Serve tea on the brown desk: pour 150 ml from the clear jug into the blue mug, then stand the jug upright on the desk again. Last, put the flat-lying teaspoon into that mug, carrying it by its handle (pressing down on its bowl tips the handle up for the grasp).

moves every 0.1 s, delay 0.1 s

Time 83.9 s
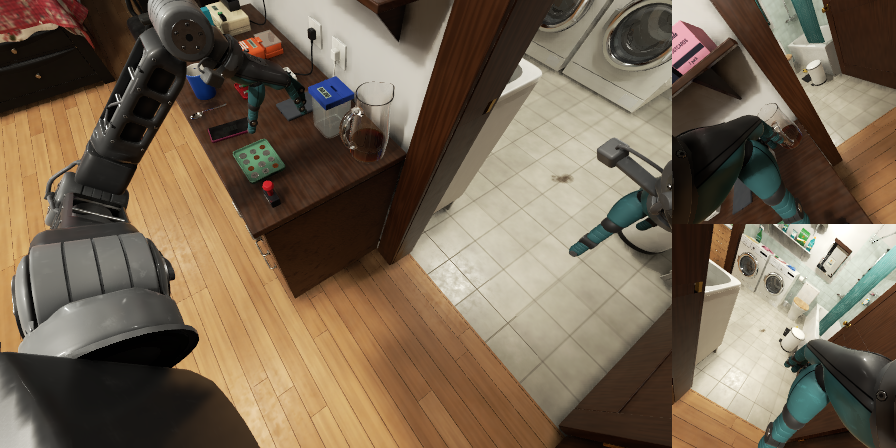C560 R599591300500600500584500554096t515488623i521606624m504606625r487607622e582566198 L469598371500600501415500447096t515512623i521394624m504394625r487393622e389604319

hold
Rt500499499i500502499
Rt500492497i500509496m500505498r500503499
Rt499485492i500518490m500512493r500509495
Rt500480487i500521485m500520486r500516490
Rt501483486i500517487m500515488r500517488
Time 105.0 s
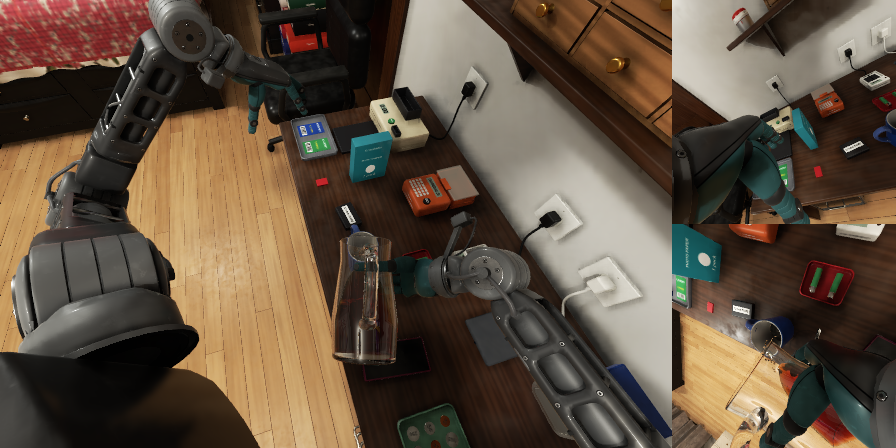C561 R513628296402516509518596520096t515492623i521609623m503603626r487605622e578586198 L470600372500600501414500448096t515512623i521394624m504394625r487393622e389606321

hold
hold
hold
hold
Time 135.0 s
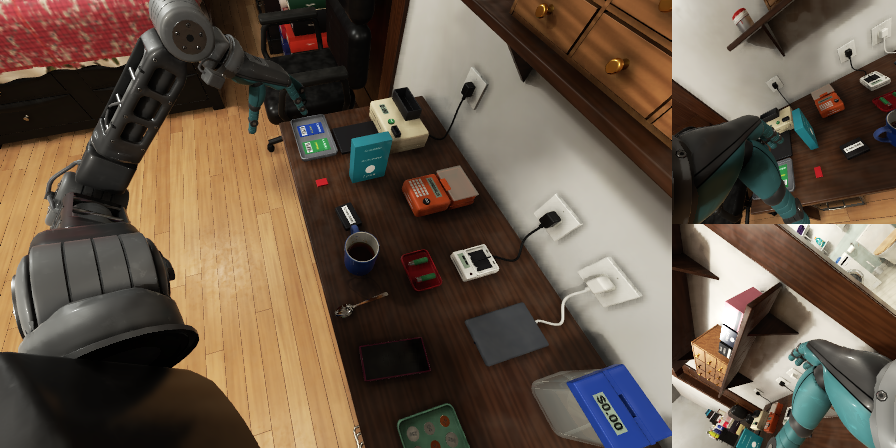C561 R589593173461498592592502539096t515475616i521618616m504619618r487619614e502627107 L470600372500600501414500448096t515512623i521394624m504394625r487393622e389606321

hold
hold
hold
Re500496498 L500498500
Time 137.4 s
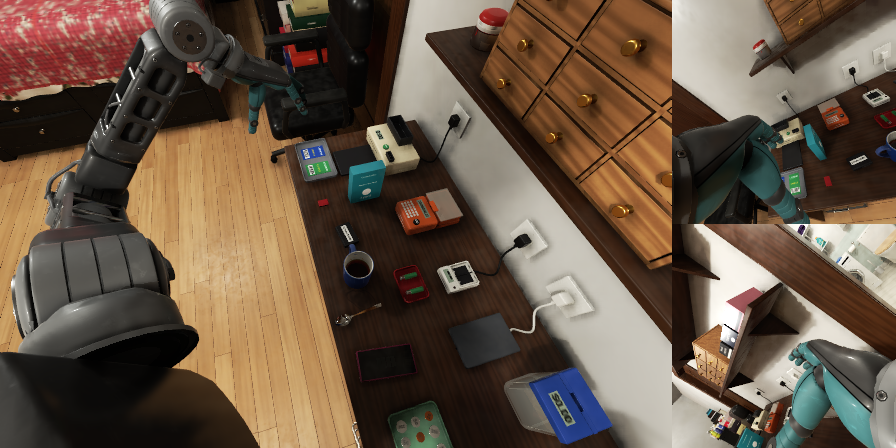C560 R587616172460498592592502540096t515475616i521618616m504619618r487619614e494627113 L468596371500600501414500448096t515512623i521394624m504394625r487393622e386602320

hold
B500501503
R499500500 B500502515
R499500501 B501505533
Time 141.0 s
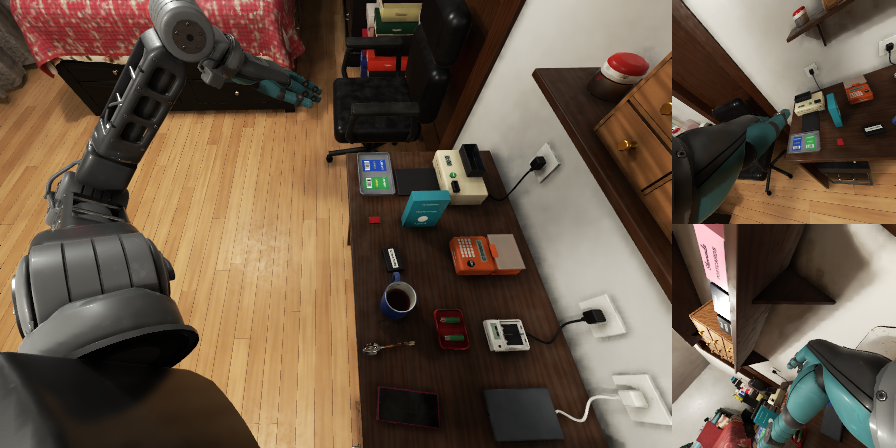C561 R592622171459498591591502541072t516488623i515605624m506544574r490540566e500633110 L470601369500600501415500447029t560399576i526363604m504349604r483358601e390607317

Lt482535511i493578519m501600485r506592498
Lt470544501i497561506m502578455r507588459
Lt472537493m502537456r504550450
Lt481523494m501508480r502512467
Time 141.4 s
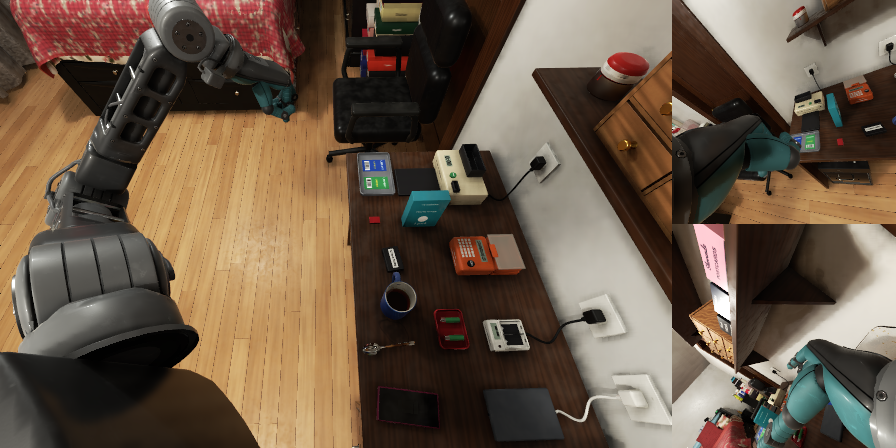C561 R592622171459498591591502541072t516488623i515605624m506544574r490540566e500633110 L470601369500600501415500447000t537438587i517442627m505453588r489457588e390607317

Lt492509497m501502493r501501491
Rt499501500i500499500 Lt498502499i500502500m500500496r500500495
R497502507498499505500t499512501i500489501 L503505493500505499500t497503498i500506498r500500496
R492504518495498512500 L508513481501512498500
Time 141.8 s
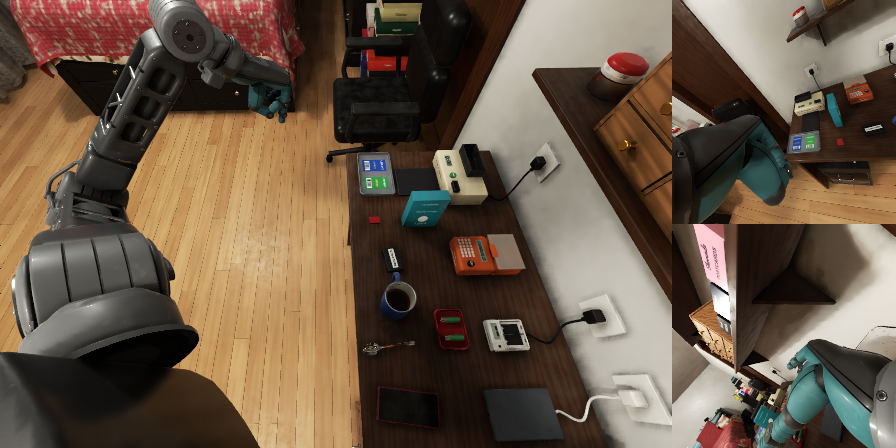C561 R592622171459498591591502541070t515489623i515604624m506544574r490540566e500633110 L471601368500600501415501448000t524453582i517447626m506456575r490460568e390607317

R488507528493497519500t500514501i500485501 L513521469501518498500t498502499m500500499
R485508534491497524500t500513500i500486500 L517527462501522497500i500499500
R484509539490496526500t500513500i500486500 L518528460501525497500i500498501
R483510540490495527500t500513500i500487500e519476476 L518529459501526496500i500498501
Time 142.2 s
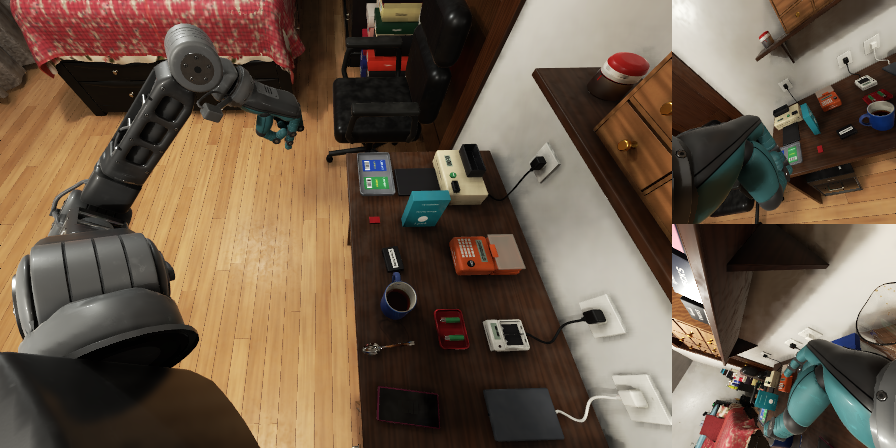C561 R586625184456495590584532543043t515506624i515585625m506544574r490540566e500628105 L476610356504600502404504473000t521456580i518454624m506456574r490460566e389613311

R484511542491494527500t500512500i500487500e529477479 L518528459500526496500
R483512543491493526500t500510500i500488500 L518529459500526496500
R483514546491491525500t500509500i500490500 L518528460501526496500e498505490
R483517548491490524500t500509500i500496500 L518528460501526496500
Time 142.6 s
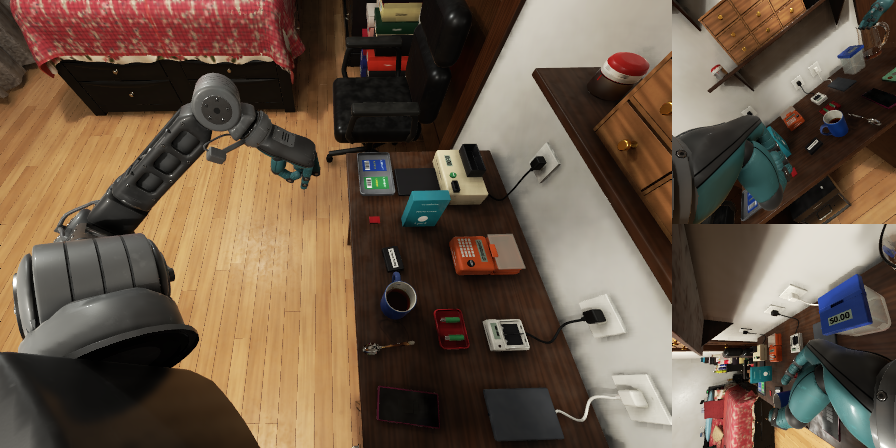C561 R579629201451488586561566544022t515520624i515570625m506544574r490540566e511619096 L484623338509600501401509510000t521456581i518452625m506456574r490460566e389619304

R485519548492488520500t500499500 L518528460501527497500
R486522547492487514500t501508498i501489498m500500498r500500498 L518528460501527496500
R489526546492486505500t500501500i500499500m500499500r500500499 L519528460501526496500
R491530544492485496500t501512498i501491498m500500499r500500499 L518529460501526496500
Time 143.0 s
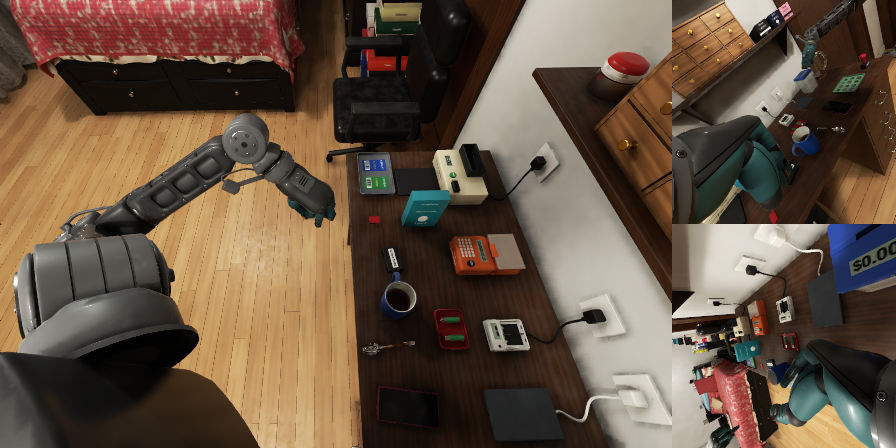C561 R572637221439484578533584544012t515526624i516563625m506544573r490540565e533616100 L492634321514599498413513547000t521456581i518452625m506456574r490460566e389620303

R494530539492485487500t499498501i499504501m500500501r500500501 L518529460501526496500
R497529533491486480500t500499501 L518528460500527496500
R499528527490487476500i499505501 L518528460501526496500
R499526523489489475500t500499500 L518529460501526497500
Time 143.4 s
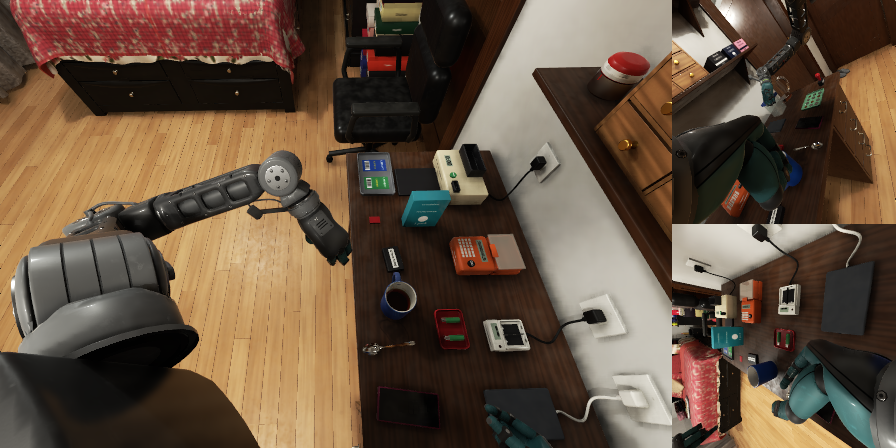C561 R569651235423506564541581541011t515528624i515564625m506544574r490540566e547623114 L500646304517598494438516576000t521456581i518452625m506456574r490460566e393620308

R497526522487490476500 L518529460501525497500
R495526523485490477500 L519529461501525496500
R494526527483491478500e515510539 L519531462501524496500
R492528531481491481500 L518534464501522497500
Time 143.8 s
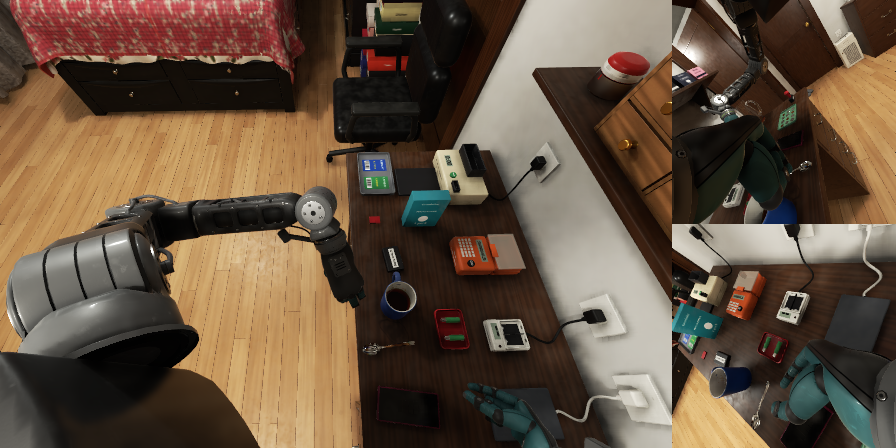C561 R567663245423543547561571535012t515528624i515565625m506544574r490540566e556625126 L508659288519598489470516594000t521456581i518452625m506456574r490460566e404624315

R488530536478490485500 L516537467500518498500e533525489
R486531540475490490500 L515541471500515498500e529524485
R485528542475491494500 L514541475500513498500
R485526540476492497500 L512538479501511498500
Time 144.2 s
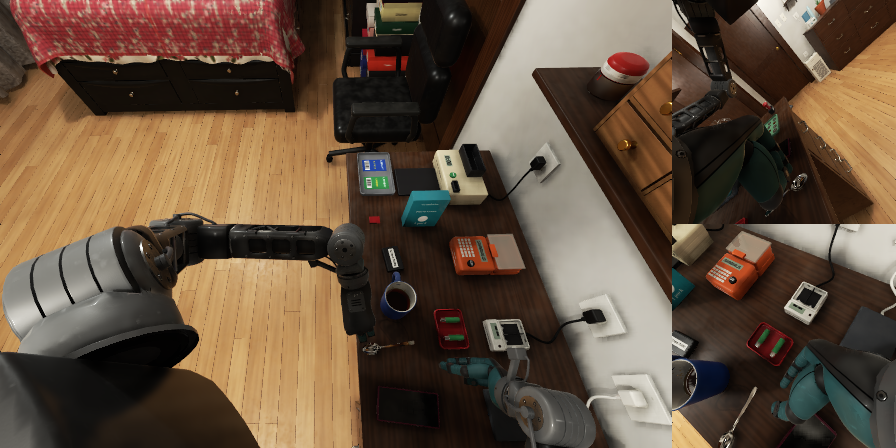C561 R562677259428567518569569522012t515528624i515565625m506544574r490540566e562630150 L514675274518597485495517598000t521456581i518452625m506456574r490460566e418634312

R486522534480493499500 L510532482501508499500
R489517526484494500500 L508525486500506499500
R493511515490496500500 L505516491500504499500
R497504507
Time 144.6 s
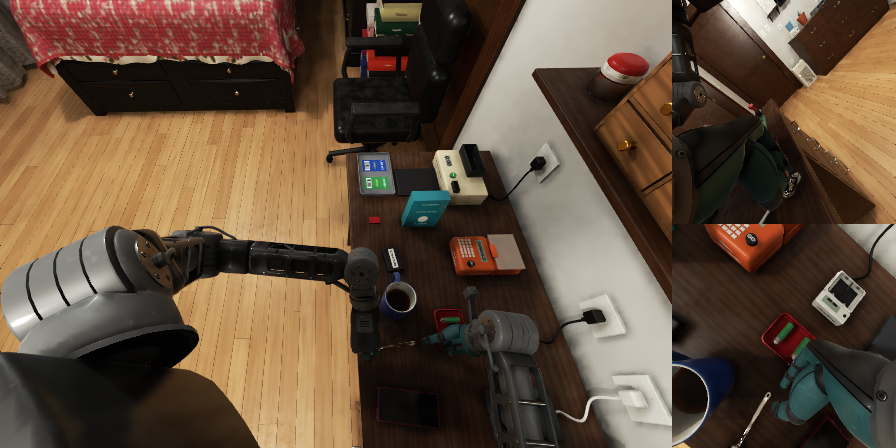C561 R557686271428569492568572510012t515528624i515565625m506544574r490540566e562628179 L518688267518597483507516598000t521456581i518452625m506456574r490460566e427639307

R499501501
hold
hold
hold
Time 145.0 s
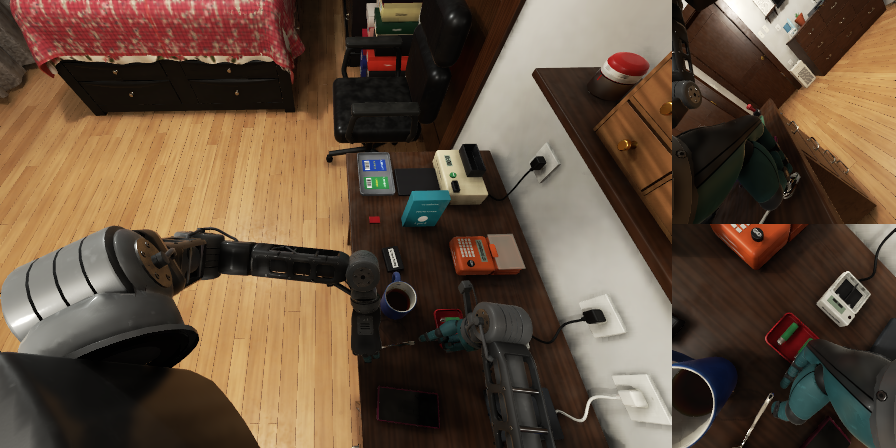C561 R557686271428569490569572509012t515528624i515565625m506544574r490540566e562627183 L518689267518597483508516598000t521456581i518452625m506456574r490460566e427639307

L500500500
L501502500500499500500
L503505500500497500500
L503506500500497500500
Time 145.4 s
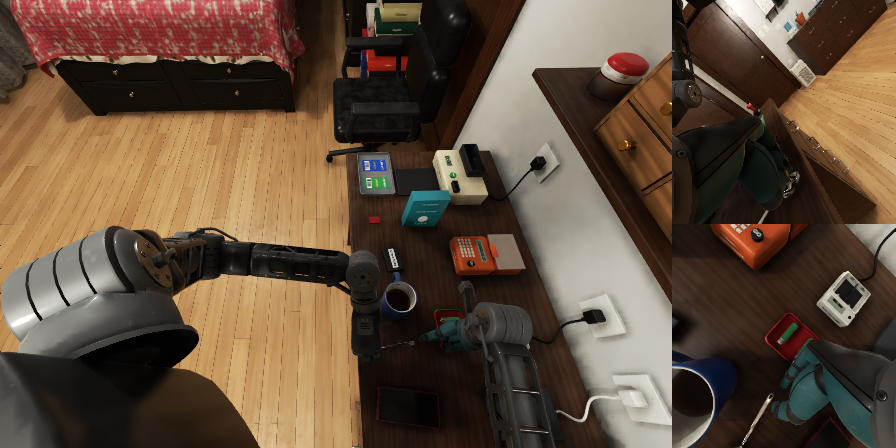C561 R557686271428569490569572509012t515528624i515565625m506544574r490540566e562627183 L519689267518597483507516599000t521456581i518452625m506456574r490460566e427640307

L501505500
L500504500
L500505500
L500505499
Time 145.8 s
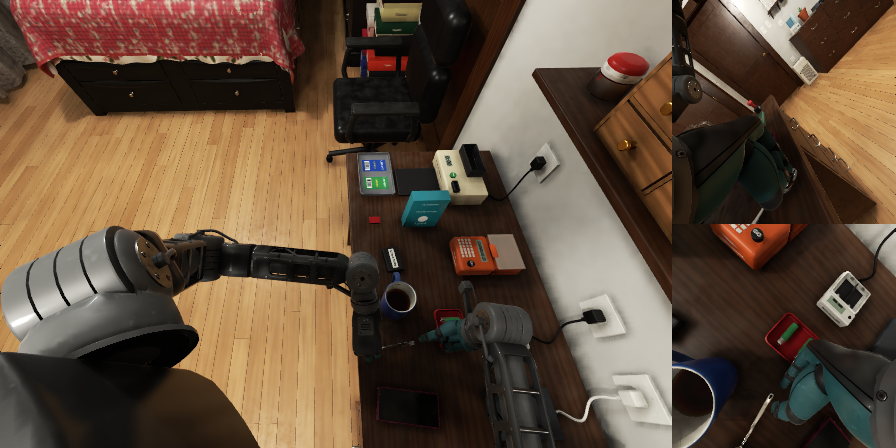C561 R557686271428569491569572509012t515528624i515565625m506544574r490540566e562627183 L519691267519597484504516599000t521456581i518452625m506456574r490460566e427640306

L500504499
L500503500
L500503500
L500504500
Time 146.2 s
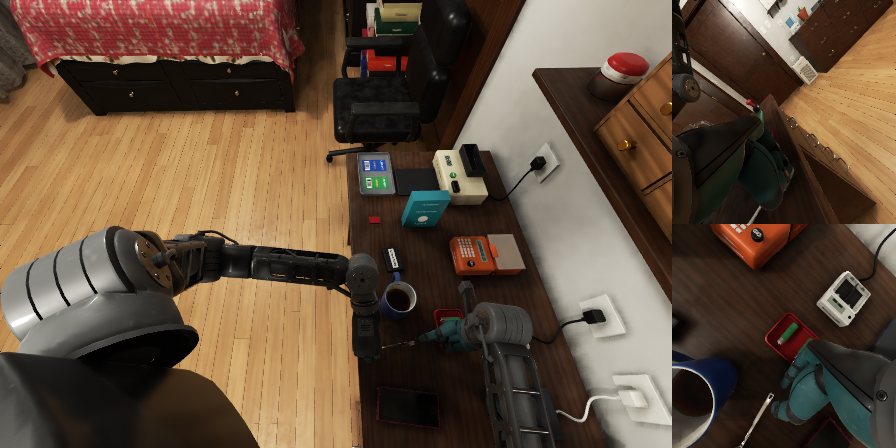C561 R557686271428569491569572509012t515528624i515565625m506544574r490540566e562627183 L519693267519597484505516599000t521456581i518452625m506456574r490460566e427640305

L500504500
L500504500
L500503500
L500503500
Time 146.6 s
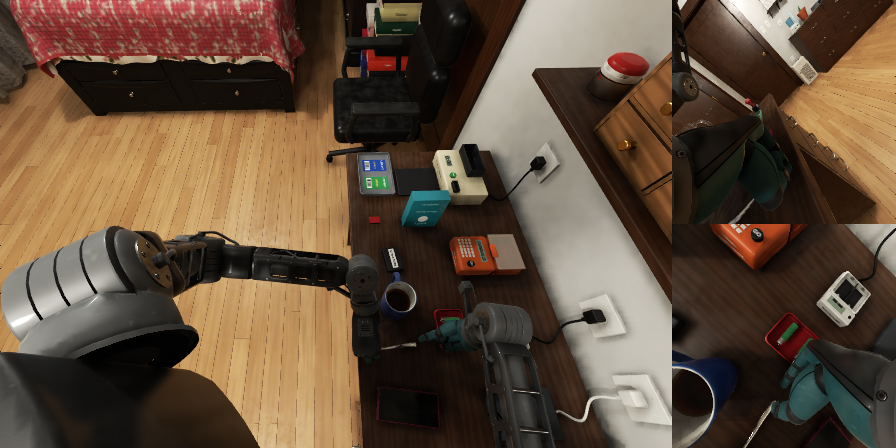C561 R557686271428569491569572509012t515528624i515565625m506544574r490540566e562627183 L519694267519597484504516599000t521456581i518452625m506456574r490460566e428640305

L500504500
L500500500i499500500
hold
hold
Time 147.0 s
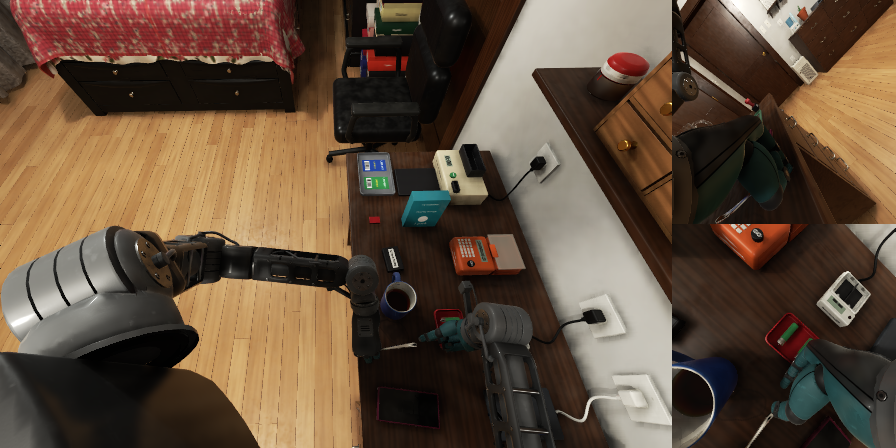C561 R557686271428569491569572509012t515528624i515565625m506544574r490540566e562627183 L519695267519597484504516599000t521456581i517452625m506456574r490460566e428640305

hold
hold
hold
hold
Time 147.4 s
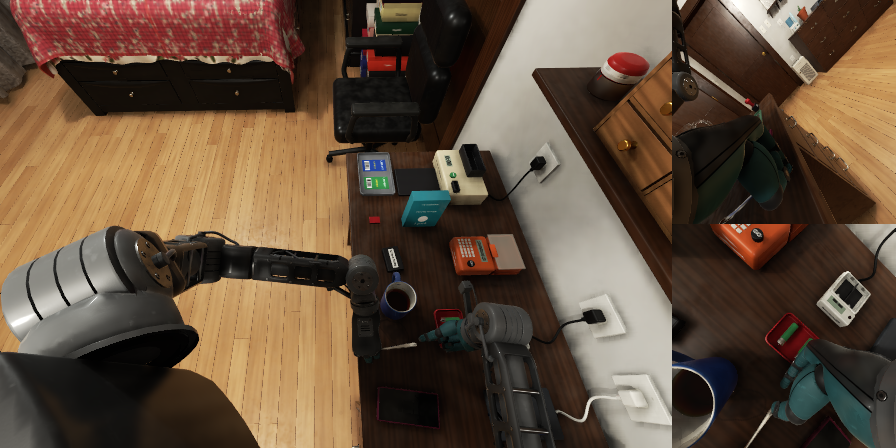C561 R557686271428569491569572509012t515528624i515565625m506544574r490540566e562627183 L519695267519597484504516599000t521456581i517452625m506456574r490460566e428640305

hold
hold
hold
R498504497500502500500
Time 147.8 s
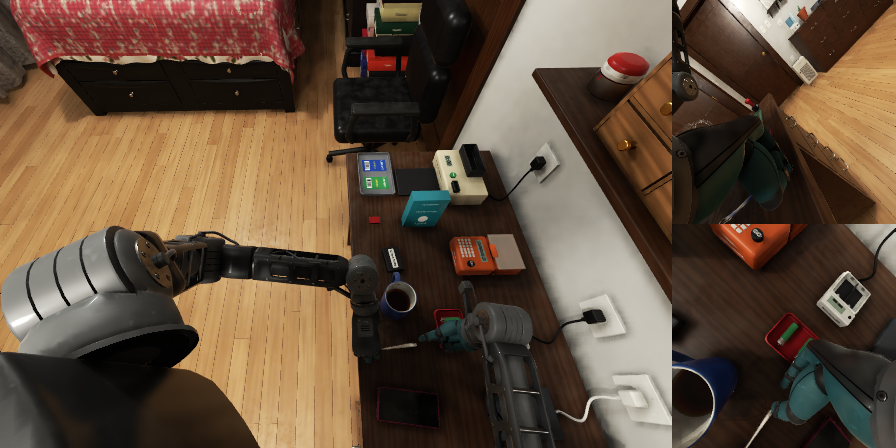C561 R557686271428569491569572509012t515528624i515565625m506544574r490540566e562627183 L519695267519597484504516599000t521456581i517452625m506456574r490460566e428640305

R496508494500504500500 L500501499
R491510492500504500500 L500501499i500501500
R488508493500503500500
R486506496500502500500
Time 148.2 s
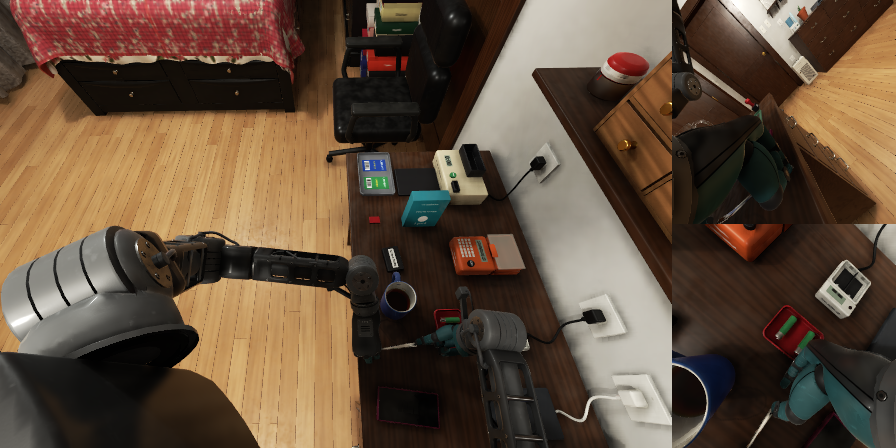C561 R554689269428569494569572506012t515528624i515565625m506544574r490540566e561629180 L519695267519597484504516599000t521456581i517453624m506456574r490460566e428640305

R487504498
R488502499
R492501500 L500501500
R495500500
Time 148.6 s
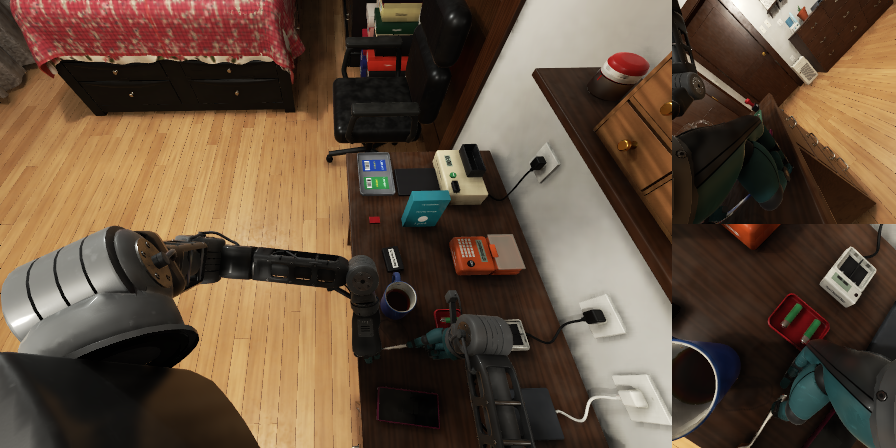C561 R549690268428569495569572505012t515528624i515565625m506544574r490540566e559631178 L519695267519597484504516599000t521456581i517452624m506456574r490460566e428641305

R498500500
hold
hold
R498498499t500505500i500496500
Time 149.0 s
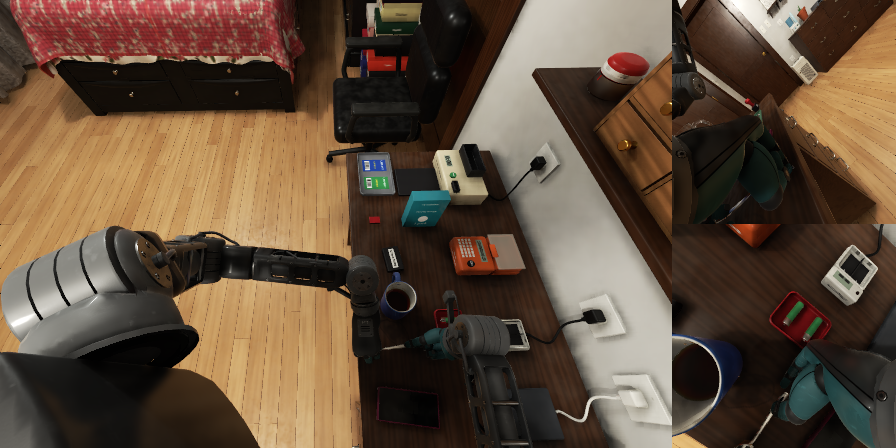C561 R548691268428569495569572505012t515528624i515565625m506544574r490540566e559631178 L519695267519597484504516599000t521456581i517453624m506456574r490460566e428641305

R497496498
R497496498t500505500i500496500
Rt500504500i501496500
Rt500504500i501496500
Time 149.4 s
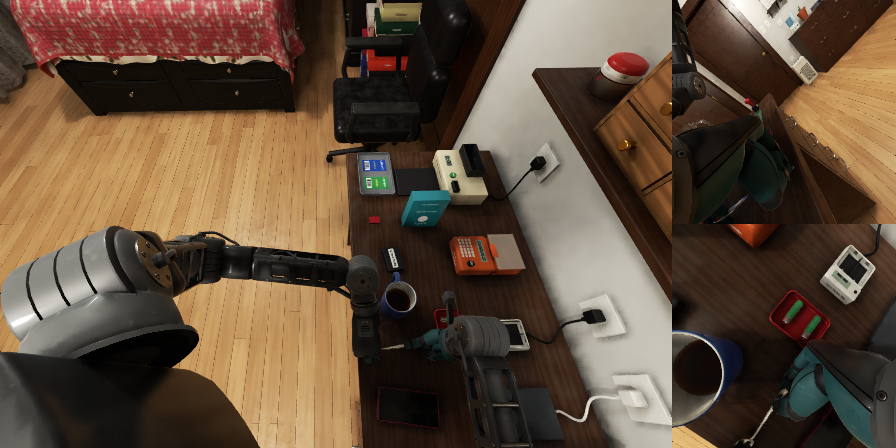C561 R548689268428569495569572505005t515533624i515561625m506544574r490540566e559631177 L519695267519597484504516599000t521456581i517453624m506456574r490460566e428641305

Rt500504500i501496500
Rt500504500i500496500
Rt500504500i500496500
Rt500504500i500496500
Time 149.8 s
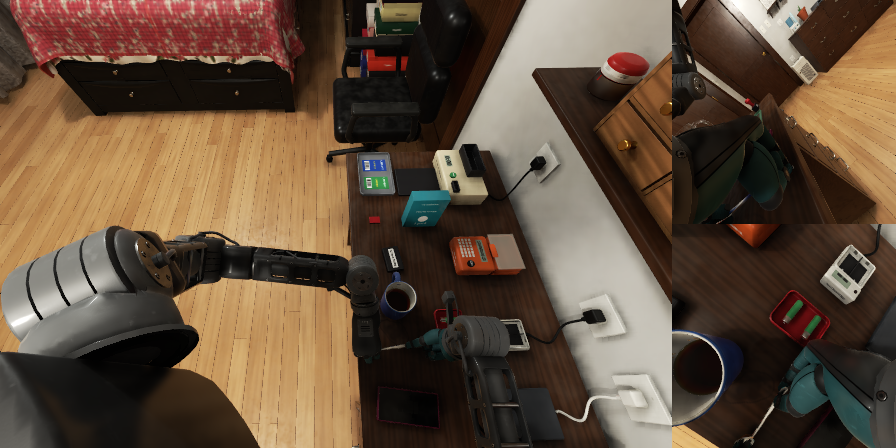C561 R548689268428569495569572505000t515537624i516557625m506544574r490540566e559631177 L519695267519597484504516599000t521456581i517453624m506456574r490460566e428641305

Rt500504500i501495500
Rt500503499i500497499
Rt501508497i502492497m500500498r500500498
Rt501513495i502488494m500500497r500500497 L500499501
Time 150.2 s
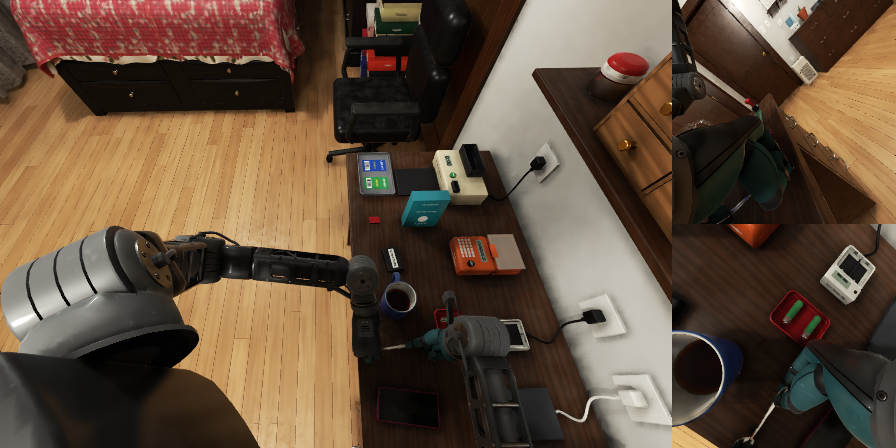C561 R548689268428569495569572505000t515539625i516554626m506544574r490540566e559631177 L519695267519597484504516599000t521456581i517453624m506456574r490460566e428641305

Rt501514495i502487495m500500497 L499491502
Ri502487495m500500497r500500497 L498479505
Rt502513495m500500497r500500497 L497466508i500499500
R500499501m500500497 L496459512
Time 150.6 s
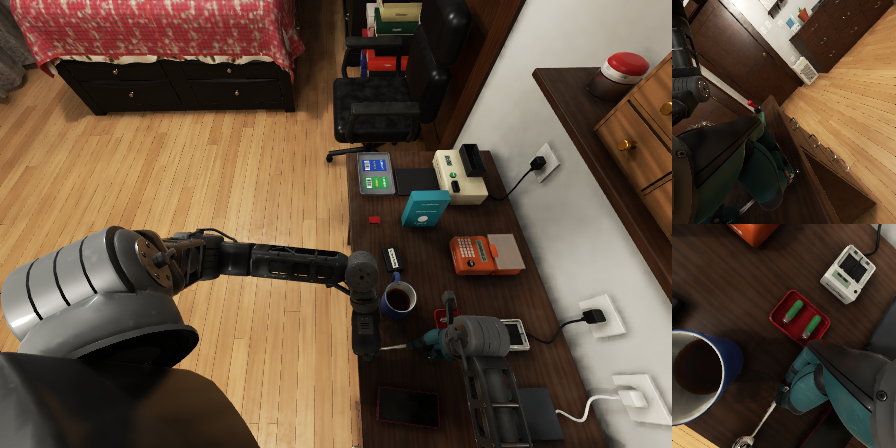C561 R547689268428569495569572505000t515541624i517554625m506544570r490540562e559631177 L519689268519597484504516599000t521456581i517453624m506456574r490460566e427640306

R501495501m500500497r500500497 L493458520
R503490500 L489462529i500501500
R505484500t502512496m500500497r500501497 L485470538i500502499
R507478501 L483476542i500501500
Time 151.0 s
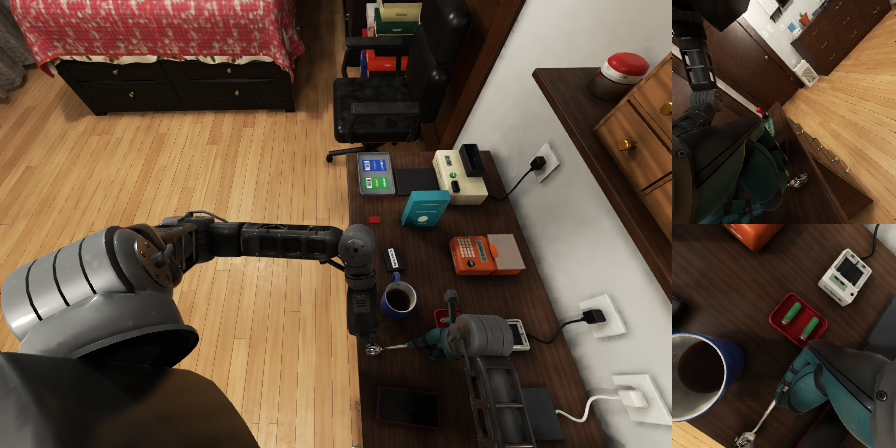C561 R548687268428569495569572505000t515541624i518554625m506544567r490540559e560631177 L515672277519597484504515599000t521456581i517452625m506456574r490460566e424634314

R507471501500499499500m500500497r500501498e506494501 L481481545i500499500e482480515
R506466501500498497500e507493501 L481484546i500499500
R503461500501497495500e509491502 L481486547
R502455501501496494500t502513495m500501499r500501499e517482503 L482486547
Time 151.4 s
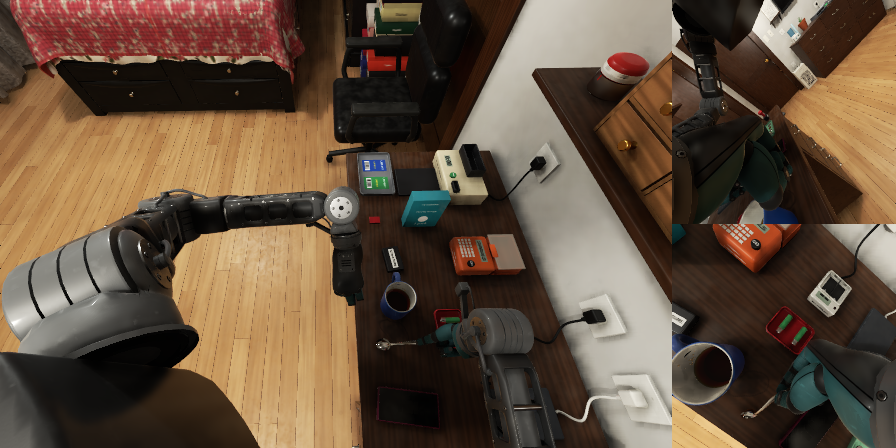C561 R551676268429571494570571506000t515540624i518553625m506544564r490541557e563628178 L508665293519597484504516599000t521456581i518454624m506456574r490460566e416626320

R500451502501495493500e522474506 L484487544
R500448505502494491500e527463510 L485489539
R500450513502493490500e528454517 L488491530
R502453522502493490500e524448527 L491493522
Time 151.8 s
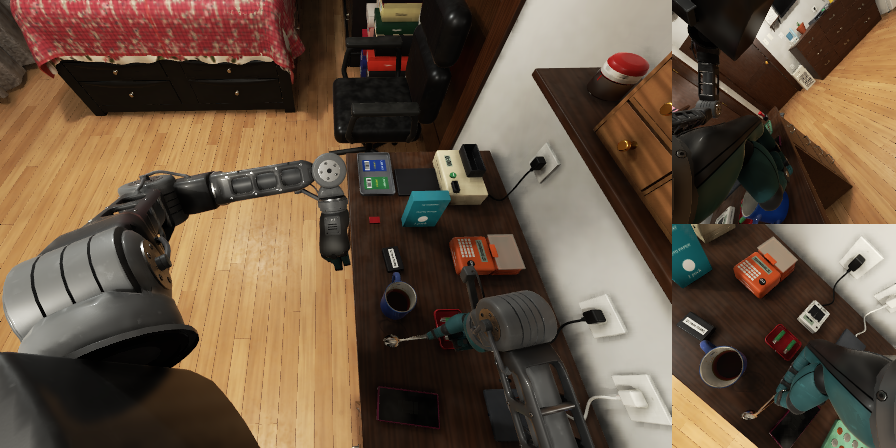C561 R551654269440579491578561514000t515540624i518553625m506545563r490542556e571618179 L501659313519597484504516599000t521456581i518455624m506456574r490460566e411618325

R503461534501494491500e512455536 L495496513
R504469542501494491500e503456541
R503477546502494491500e498455542
R505481545502494492500t503514495r500501500e492462539
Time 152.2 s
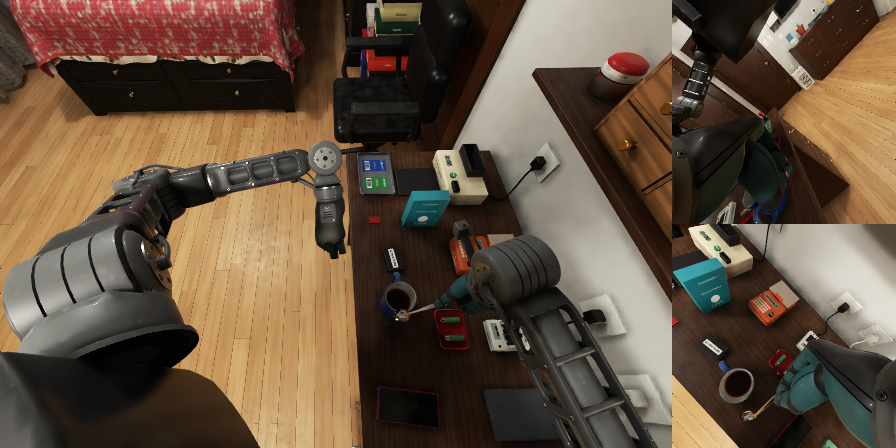C561 R553639284452587488584549523000t515540624i518553625m506545563r490542556e577598193 L499657318519597484505516599000t521456581i518455624m506456574r490460566e410615327

R504492538502496493500
R502502529502497495500
R500511516501498497500
R500513505
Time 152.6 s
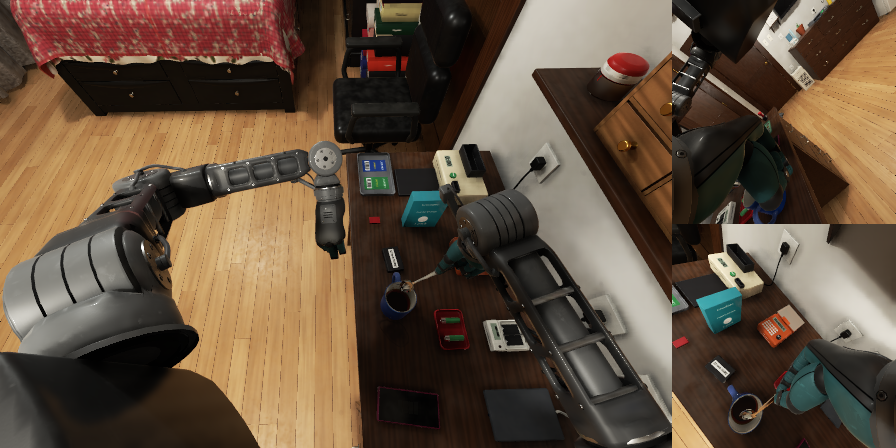C561 R555637298461591487586541529000t516540624i518553625m506545563r490543556e573588207 L499658318519597484505516599000t521456581i518455624m506456574r490460566e410615326

R500509500
hold
R500501500
hold
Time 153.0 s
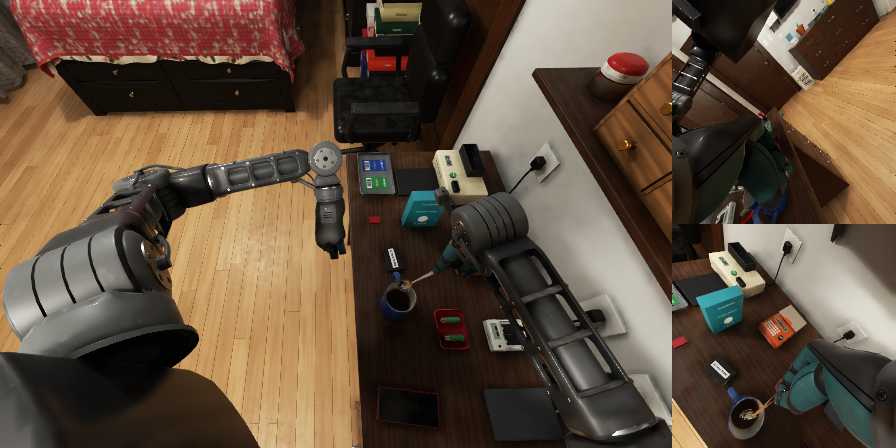C561 R555640299461591487587541529000t516540624i518553625m506545563r490543556e572589208 L499658318519597484505516599000t521456581i518455624m506456574r490460566e410615327

hold
hold
R498508499499499496500
R496517498497498493500
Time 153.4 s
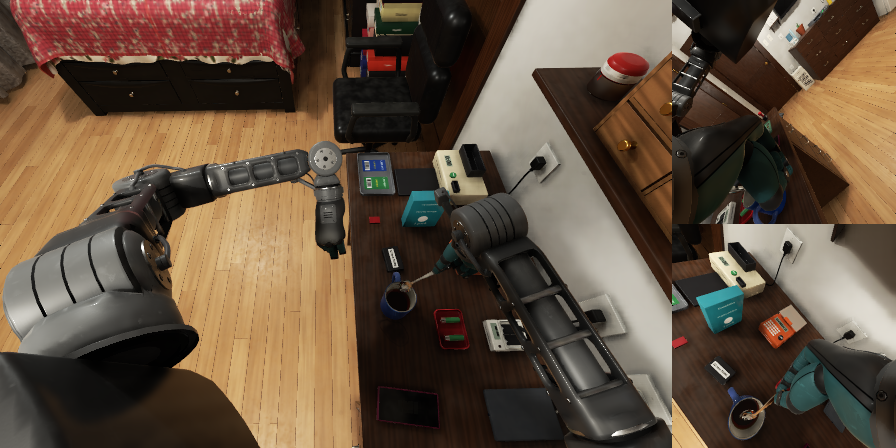C561 R555641299462592487587540529000t516540624i518553625m506545563r490543556e572589208 L499658318519597484505516599000t521456581i518455624m506456574r490460566e410615327

R493525498497498493500
R493528498498499496500
R493530498
R493529498500500499500
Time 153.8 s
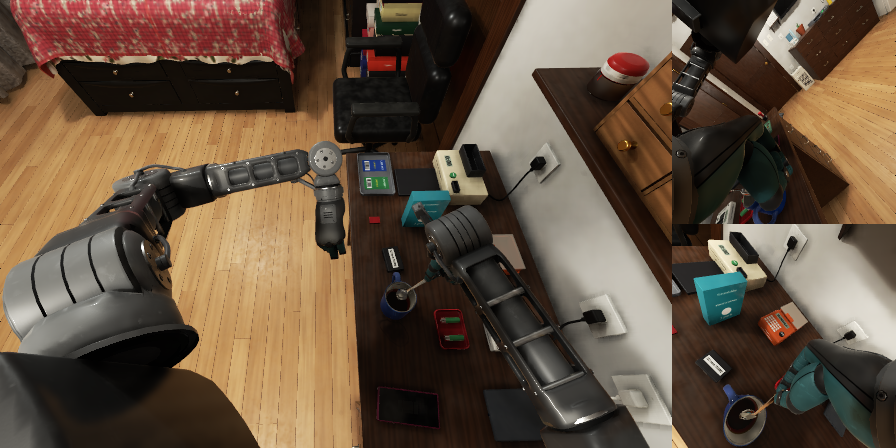C561 R552651298470594483589534530000t516540624i518553625m506545563r490543556e570591210 L499658318519597484505516599000t521456581i518455624m506456574r490460566e410615327

R494527499
R494523499
R495519499
R497514499
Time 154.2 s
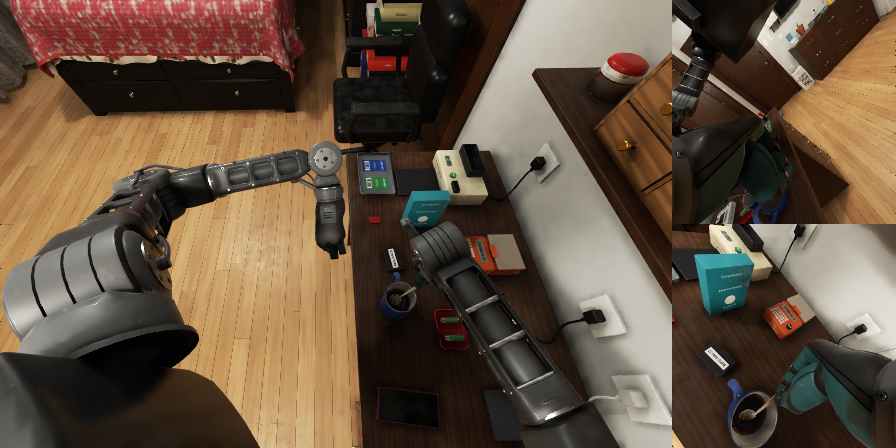C561 R550662297470594483589534530000t516540624i518553625m506545563r490543556e568596210 L499658318519597484505516599000t521456581i518455624m506456574r490460566e410615327

hold
R499502500
hold
Rt504514495
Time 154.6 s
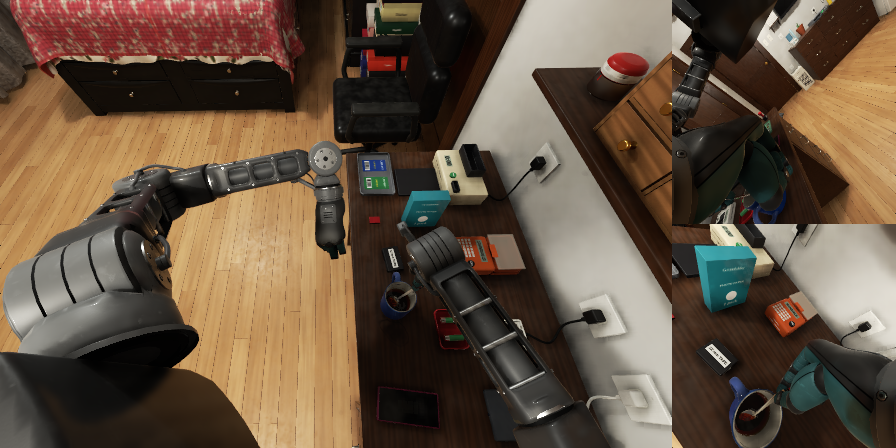C561 R549665297470594483589534530000t516540624i518553625m506545563r490543556e567597210 L499658318519597484505516599000t521456581i518455624m506456574r490460566e410615327

hold
hold
R500502500
R500504500
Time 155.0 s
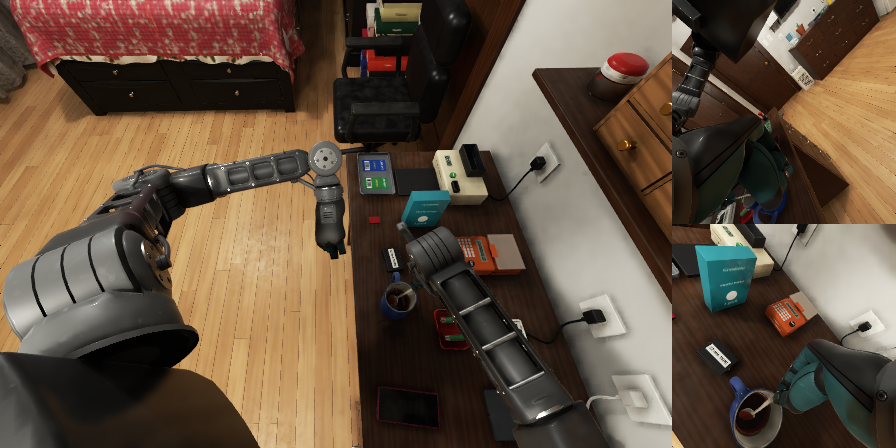C561 R549665297470594483589534530000t517540624i518553625m506545563r490543556e567597210 L499658318519597484505516599000t521456581i518455624m506456574r490460566e410615327

R499505500
R499504500
R500503500
R501503500
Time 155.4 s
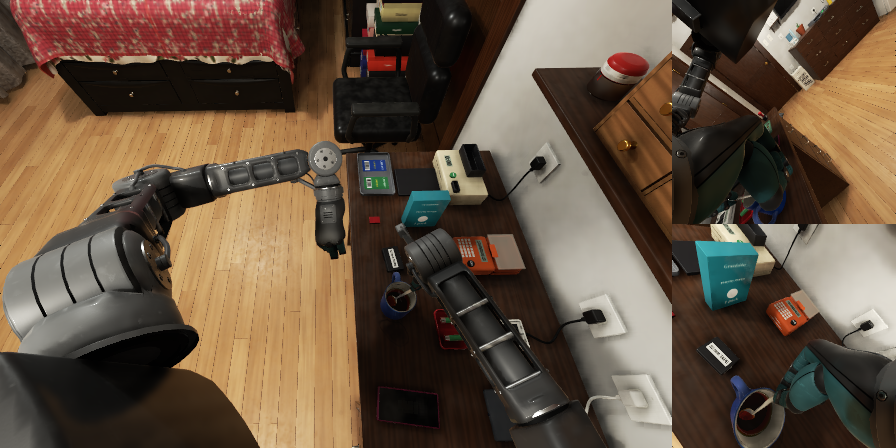C561 R549667297470594483589534530000t517540624i518553625m506545563r490543556e567598210 L499658318519597484505516599000t521456581i518455624m506456574r490460566e410615327

R501503500e498506499
R500503500e498505499
hold
R500501500
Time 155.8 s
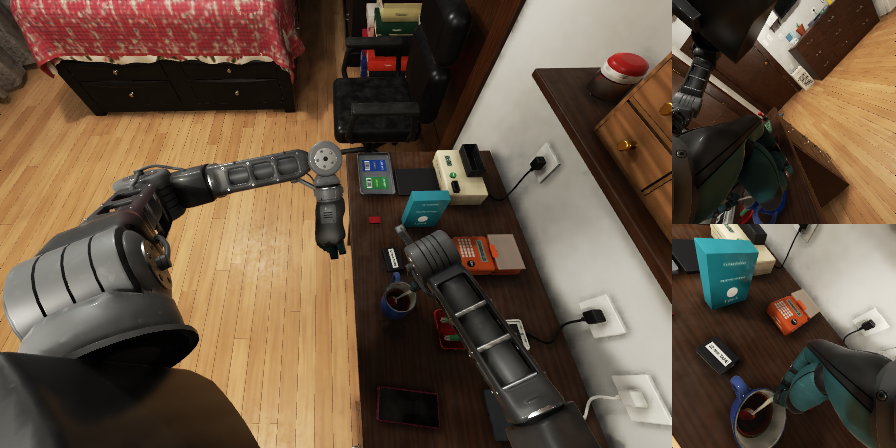C561 R549668297470594483589534530000t517540624i518553625m506545563r490543556e566600210 L499658318519597484505516599000t521456581i518455624m506456574r490460566e410615327

hold
hold
Rt501510496i501491496
Rt500504499i500497499
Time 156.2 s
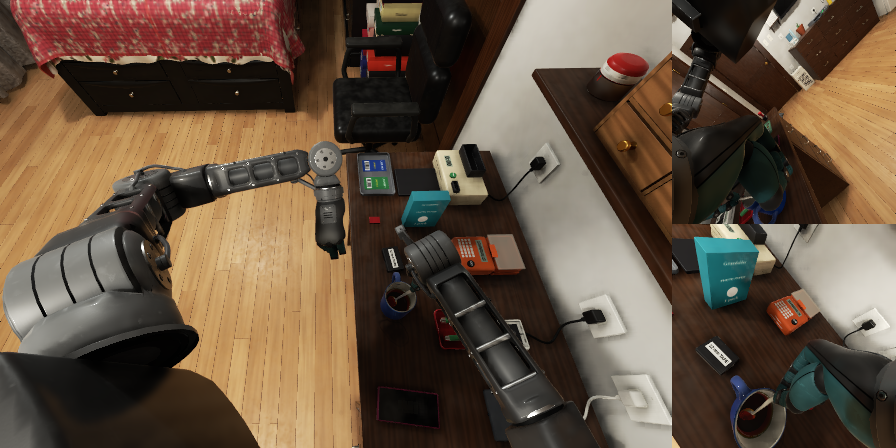C561 R549668297470594483589534530000t517540624i518553625m506545563r490543556e566600210 L499658318519597484505516599000t521456581i518455624m506456574r490460566e410615326

Rt500499500i500501500
Rt500497500i500503500
Rt501495500i500505500
Rt499490500i498511500m500498503r500498504
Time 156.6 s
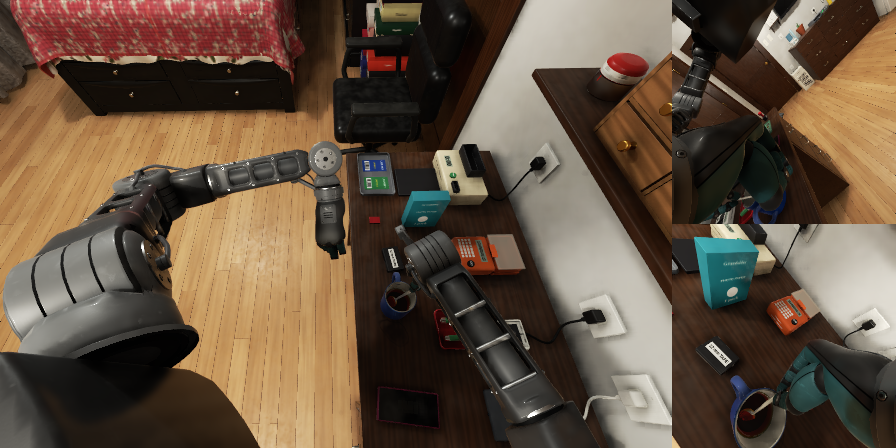C561 R549668297470594483589534530000t517538624i518555625m506545563r490543556e566600210 L499658318519597484505516599000t521456581i518455624m506456574r490460566e410615326

Rm500499507r500497506
Rt498495500i498506500m500499505r500497507
Rm500500503r500499506
Rt499500500m500500502r500500504
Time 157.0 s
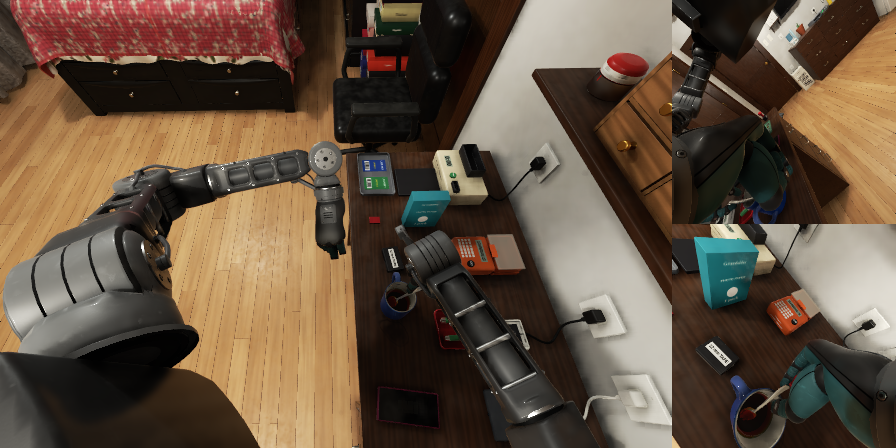C561 R549668297470594483589534530010t516529625i516565625m506543568r490540562e566600210 L499658318519597484505516599000t521456581i518455624m506456574r490460566e410615326

hold
Rm500500502r500500501
Rm500500502r500500501
Rm500500502
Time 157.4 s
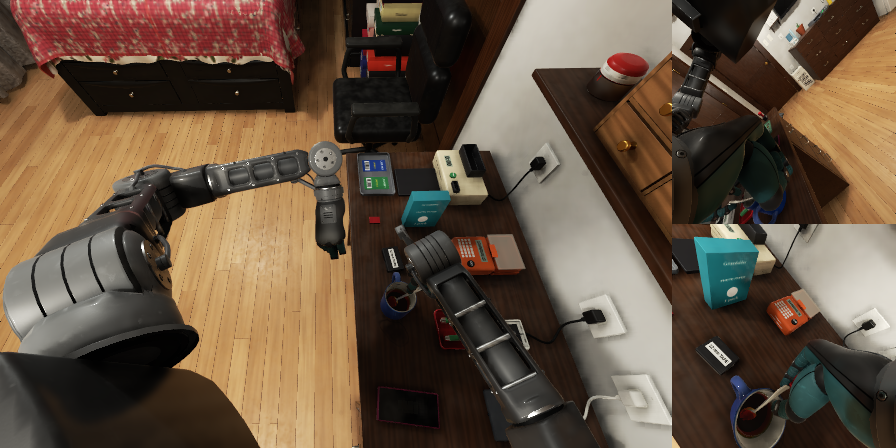C561 R549668297470594483589534530010t515529625i515565625m507543570r490540565e566600210 L499658318519597484505516599000t521456581i518455624m506456574r490460566e410615326

Rm500500502
Rm500500502
R501495500m500500502
R502489501m500501502
